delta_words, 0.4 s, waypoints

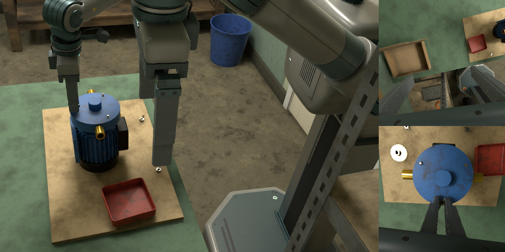R -234 713 851, 0 100 0, 19 0 -98, 13. L -12 387 439, 0 100 0, -20 0 98, 128. Camera 1761, 6 66 74, 100 -9 0

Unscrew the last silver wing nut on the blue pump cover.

R down 1 ccw 26 open 27 L right 0 tipaway 0
